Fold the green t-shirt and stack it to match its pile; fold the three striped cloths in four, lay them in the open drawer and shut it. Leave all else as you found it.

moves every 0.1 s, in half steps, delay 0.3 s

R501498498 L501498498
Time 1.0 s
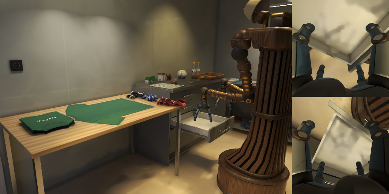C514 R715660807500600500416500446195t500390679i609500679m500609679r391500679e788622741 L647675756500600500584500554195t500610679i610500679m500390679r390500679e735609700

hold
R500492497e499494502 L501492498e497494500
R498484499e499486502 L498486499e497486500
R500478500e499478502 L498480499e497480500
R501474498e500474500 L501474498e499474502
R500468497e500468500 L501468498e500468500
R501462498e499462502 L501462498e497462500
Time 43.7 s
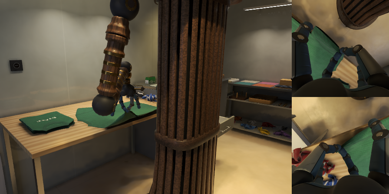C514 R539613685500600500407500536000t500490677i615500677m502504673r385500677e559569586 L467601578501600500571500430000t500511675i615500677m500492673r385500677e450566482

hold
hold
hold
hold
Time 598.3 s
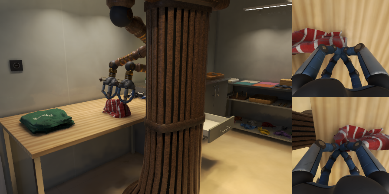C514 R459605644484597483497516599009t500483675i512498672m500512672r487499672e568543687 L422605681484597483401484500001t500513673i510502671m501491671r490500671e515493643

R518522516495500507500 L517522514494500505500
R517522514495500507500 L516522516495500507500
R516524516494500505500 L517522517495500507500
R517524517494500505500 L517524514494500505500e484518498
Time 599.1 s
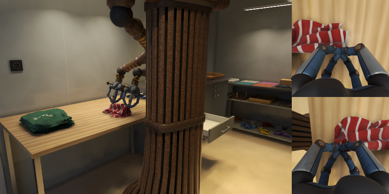C514 R467616652475593474495525597009t500483675i512498672m500512672r487499672e586543685 L429616688475593474403474502001t500512673i510502671m501491671r490500671e513504639

R518514516497500505500 L519514518497500505500
R517514517495500504500 L518514516495500504500
R519514518495500504500e524488505 L518514516495502504500
R519514518495500504500 L519514518497502505500
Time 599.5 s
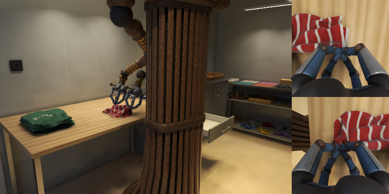C514 R471620656471591470494529595009t500483675i512498672m500512672r487499672e593542684 L433619693471591470405470503001t500512673i510502671m501491671r490499671e510507639

R520514517495500507500 L519514518497500505500
R520514517495500507500 L518514516495500504500
R519514518495500504500 L517512517497500505500r528501478
R518510516496500502500 L518508516498500503500
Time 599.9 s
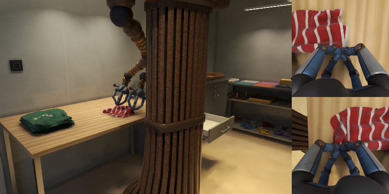C514 R475623661468589467493533594009t500483675i512498672m500512672r487499672e598540684 L438623697467588467406467505001t500512673i510502671m501491671r490499671e505511639

R518506516498500503500 L517506514499500502500
R518504516 L518504516499500502500
R518504516499500502500 L517502517
R517504517497500500500 L518502516499500502500
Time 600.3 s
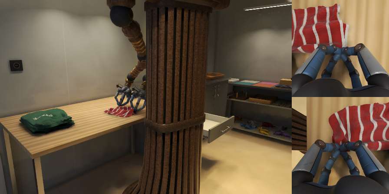C514 R479626665465586464492536593009t500483675i512498672m500512672r487499672e604538683 L442626701464586464407464506001t500512673i510502671m501491671r490499671e497513640

R517504514497500500500 L515502513
R509502509499500502500 L509502504
Li473498479
L499496494
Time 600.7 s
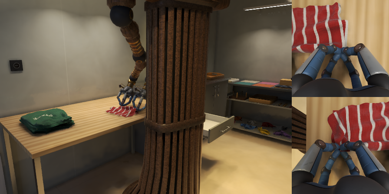C514 R483627669463585462492537592009t500483675i512498672m500512672r487499672e607537683 L446627706463585462408462506001t500512673i510502671m501491671r490499671e488514642

hold
hold
R501498498
L500496493
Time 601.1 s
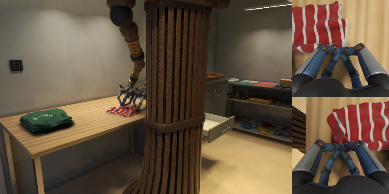C514 R484627670463585462491538592009t500483675i512498672m500512672r487499672e608537683 L447627707463585462408462506001t500512673i510502671m501491671r490499671e484514643

hold
L500496493500500500500
hold
hold
R509500491 L498498499
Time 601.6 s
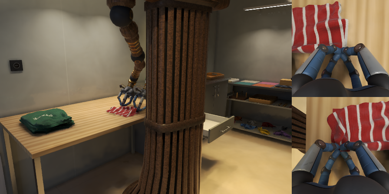C514 R484627670463585462491538592009t500483675i512498672m500512672r487499672e608537683 L447627706463585463407463506001t500512673i510502671m501491671r490499671e485514643

R518500486 L499498502r528501479
R515500486 L498496499t500481487i473498480m499525480r527501479
R511498488m500472479 L497492498t500482488i474498481m499525481r526501480
R509494487502500497500t500516490i480502487m500480487r520501487 L494490498502500497500t500488492i483498488m499516488r518501487
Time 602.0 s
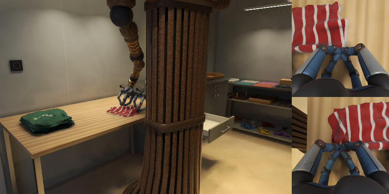C514 R485627669463585462491537592009t500483675i512498672m500512672r487499672e609536682 L447627707463585462408463506001t500512673i510502671m501491671r490499671e483514643

R508490486505500493500t500501499i500502500m500499500r501501500 L490486500506500495500t500502501i501498501m499499501r500501500
R508488486507500493500t500486504i518502506m500517506r483501507 L490482500508500496500t500518505i520498506m499480507r481501506
R508484486507498493500t500489504i516502506m500515506r484501507 L490478503508500496500t500514506i517499508m499483508r484501507
R503480492506500495500t500484504i522502506m500521506r478501507 L496478499507500493500t500516504i519500506m499481506r482500506e534480504
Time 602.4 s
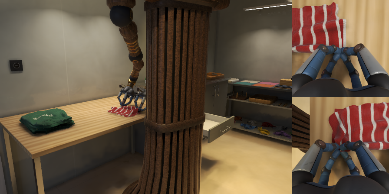C514 R487627668464586464492536593010t500483675i512498672m500513672r487499672e612536681 L446627708465586463407464506002t500512673i510501672m501491671r490499672e481514644

R501478496505500493500t500495502i508501503m500508503r492500503e492488519 L498476496507502493500t500505501i507500502m500493502r493500502e538478502
R500476497506500492500t500495500i506500501m500506501r494500500 L501474496506502495500t500506500i508500500m500492500r492500500e534480500
R500474497507500493500 L501474496506500495500t500501500i502500500m500498500r498500500
R500476497507500493500t500497499i502500499m500502499r498500499 L501474496506500495500t500504500i505500500m500495500r495500500
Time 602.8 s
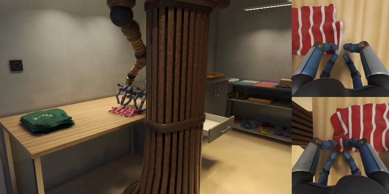C514 R489623666468589468494532595042t500469679i531500679m500530679r469500679e612535683 L445623709469590468405469504037t500529679i528500679m500472679r472500679e493511643

R500476497507500493500t500498500i502500500r498500500 L500474497506500495500
R498474496506500495500t500498500i502500500m500502500r498500500 L500474497506500495500t500504500i504500500m500496500r496500500
R500478497506500495500m500502500 L500476497506500495500t500502500
R500486497 L501486496
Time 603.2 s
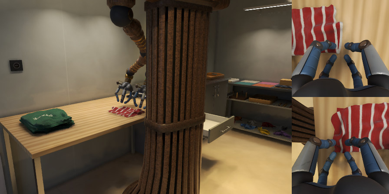C514 R489618667473592473495527596048t500466678i534500679m500534679r466500679e610532686 L445618709473592472404473503046t500533679i533500679m500467679r467500679e502506643

hold
hold
hold
hold
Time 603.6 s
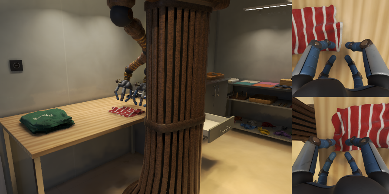C514 R489614666476594476496524597051t500464679i535500679m500535679r465500679e609531688 L445614709476594476403476502051t500536679i536500679m500464679r464500679e507502643

hold
L501498498
hold
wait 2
R503492502505488496500t500499500i501500500m500501500r499500500 L491490474507488497500t500501500
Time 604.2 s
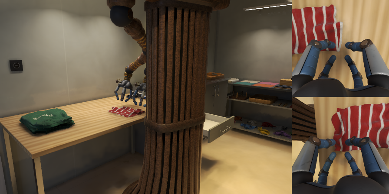C514 R489615667476594476496524597052t500464679i535500679m500536679r465500679e609531688 L446614709476594476403476502052t500536679i536500679m500464679r464500679e507502643

R504484508511478495500 L482484453511474495500i501500500m500499500r499500500
R504482508512474494500 L479482443512472494500e532472496
R507482507512474494500t500499500i502500500m500501500r498500500 L480482442511472495500t500501500r499500500e527472500
R506482509512474494500m500501500 L481480445511470495500i501500500m500499500
R506482509512476494500t500499500m500502500 L482482446511472495500t500502500i501500500m500499500r499500500
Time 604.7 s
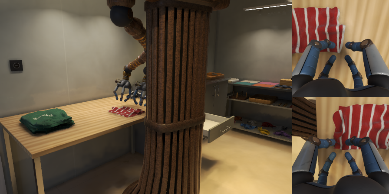C514 R490613668479595478488520597053t500464679i536500679m500536679r464500679e606529692 L444613704480595478403478491052t500536679i536500679m500464679r464500679e511500642

R505482506512476494500t500499500 L481484445511472495500t500501500i501500500m500499500
R507484507512474494500t500498500i501500500r499500500 L481482445511472495500t500501500i501500500m500498500r498500500
R506484509512474494500t500499500e474464533 L481482445511472495500i501500500e507474505
R507482510513476495500t500499500i501500500m500501500r499500500e475462531 L481482445511472495500t500501500i501500500e503472507
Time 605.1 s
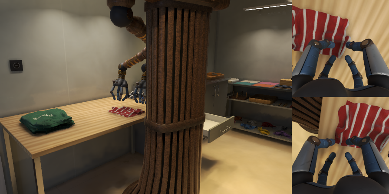C514 R492609671488598483470513594055t500463679i538500679m500537679r462500679e601523700 L440609692488598483407483468055t500537679i537500679m500463679r463500679e518494641

R507482507513476495500i501500500 L481484445511472495500i501500500e499476509
R507484507512474494500t500499500i501500500m500501500r499500500 L482484443511472495500t500501500i502500500m500499500r499500500
R507482507512474494500i501500500m500501500r499500500 L481482445512472494500t500501500
R504484508511476495500 L482484446511472495500i501500500
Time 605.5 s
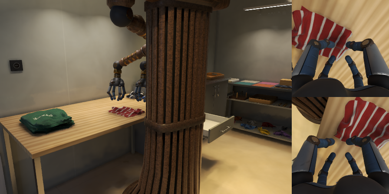C514 R494606673494599491452505588057t500461679i538500679m500538679r462500679e595515706 L436605681495599491415491447057t500538679i538500679m500461679r461500679e521488641

R495492507507474497500 L489492453507472497500
R488498504501472498500 L496498460501474498500e495486507
R484500506501472498500 L497500463498476499500
R482500504500472500500 L497500463500476500500
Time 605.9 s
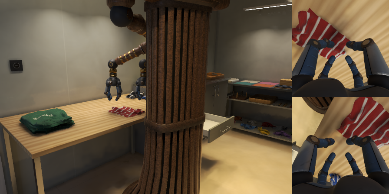C514 R495603676499600498437500578059t500461679i539500679m500539679r461500679e590509712 L433602671499600499427499432059t500539679i540500679m500461679r461500679e521483643

R480500503500472500500 L497502463500476500500
R483500503500472500500 L498500464500476500500
R483500503500472500500e472476515 L498500462497476500500
R482500504500472500500 L498502462498476499500
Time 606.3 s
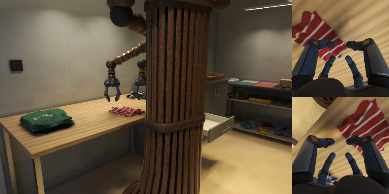C514 R492603678500600500420500561059t500461679i539500679m500540679r461500679e584505715 L431602661500600501444501417059t500540679i540500679m500460679r460500679e521481643

R482500504500472500500 L497502463500476500500
R482500502500472500500 L497500466500476500500e493490507
R484500506502474501500 L498500464500476500500e489488509
R485500504500476500500 L497500466500478500500
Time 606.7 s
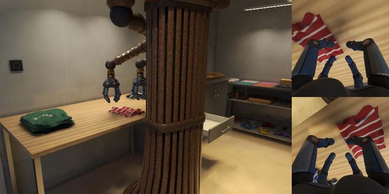C514 R488603679500600500409500542059t500461679i539500679m500540679r461500679e578500718 L431603653500600500461500408059t500540679i540500679m500460679r460500679e521480644

R490498500500484500500 L497500476500486500500
hold
hold
hold
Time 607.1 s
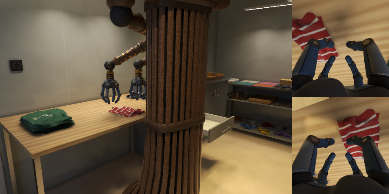C514 R484603680500600500402500522059t500461679i539500679m500540679r461500679e573497720 L431603646500600500479500402059t500540679i540500679m500460679r460500679e519478645

B498497504
B491487515
B483473529
B477462540
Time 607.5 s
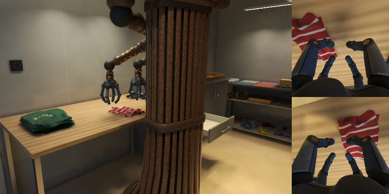C514 R484603681500600500402500519059t500461679i539500679m500540679r461500679e572496720 L431603645500600500481500402059t500540679i540500679m500460679r460500679e519478645

B473457545
B473458545
B477463540
B484474529
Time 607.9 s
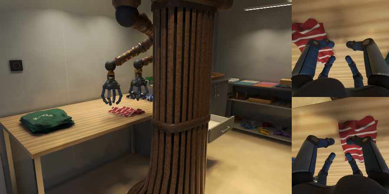C514 R486603677500600500401500512059t500461679i539500679m500540679r461500679e572496724 L436603637500600500489500401059t500540679i540500679m500460679r460500679e525478644

R490502497 B492488515
hold
hold
hold
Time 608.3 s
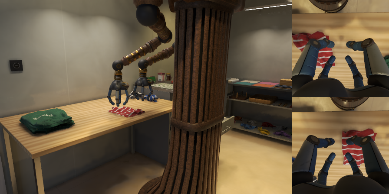C514 R494603673499600500400499500059t500461679i539500679m500540679r461500679e572496729 L449603627499600500501500400059t500540679i540500679m500460679r460500679e535478645

hold
hold
hold
hold
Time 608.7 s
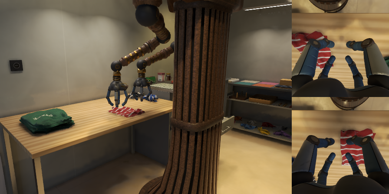C514 R491603672500600500400500499059t500461679i539500679m500540679r461500679e570496729 L447603626500600500501500400059t500540679i540500679m500460679r460500679e534478645

hold
hold
hold
Re513518495
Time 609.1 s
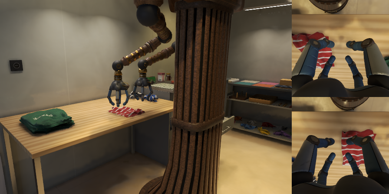C514 R494603672500600500400500499059t500461679i539500679m500540679r461500679e572496729 L449603627500600500501500400059t500540679i540500679m500460679r460500679e535478644

Re530546485
Re537560479
Re535562475
Re532562472
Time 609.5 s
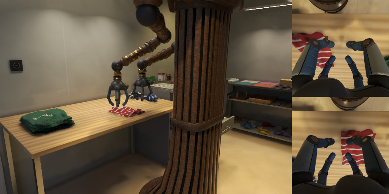C514 R493603672500600500400500499059t500461679i539500679m500540679r461500679e572498729 L448603626500600500501500400059t500540679i540500679m500460679r460500679e535478644

Re532560469
Re530560465
Re527558462
Re525558461
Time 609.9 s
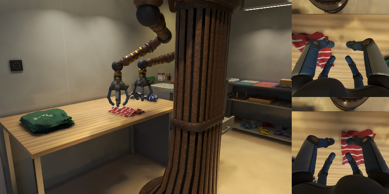C514 R493603672500600500400500499059t500461679i539500679m500540679r461500679e581511723 L448603627500600500501500400059t500540679i540500679m500460679r460500679e535478644

Re523556457
Re520554455
Re516552453
Re515552452
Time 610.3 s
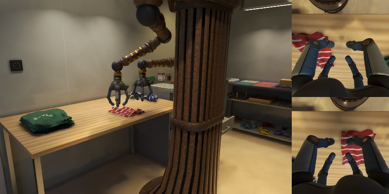C514 R493603672500600500400500499059t500461679i539500679m500540679r461500679e587524715 L448603626500600500501500400059t500540679i540500679m500460679r460500679e535478644

Re513550450
Re510548448
Re508546447
Re504544446
